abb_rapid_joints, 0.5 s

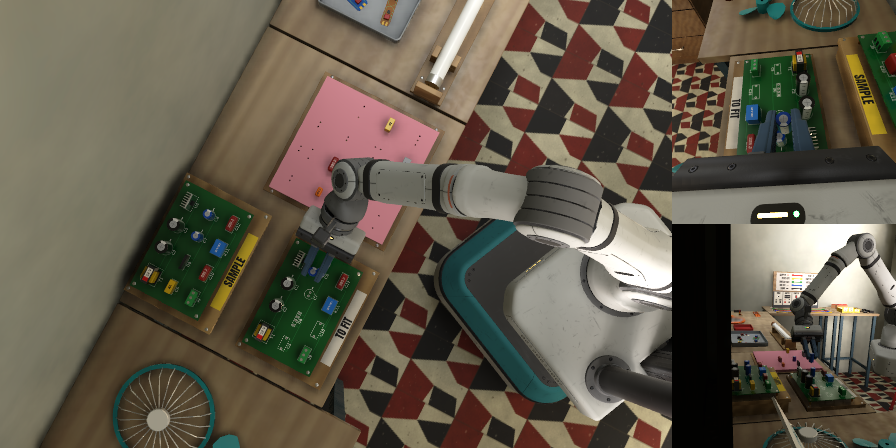R joints -36 38 102 68 54 51, 428 470 92, -32 69 -64, 91 42 0, 16. Torso joints 446. Camera 373 453 1430, 7 -5 -100, -61 -79 0
MoveAbsJ [-35.6,37.6,102.3,67.9,54.2,51.2], vmax, fine, tool0;
g_MoveTo 16.2;
Set_torso [446.0];

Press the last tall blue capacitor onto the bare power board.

MoveAbsJ [-40.1,42.1,102.9,74.8,50.0,46.1], vmax, fine, tool0;
g_MoveTo 0.2;
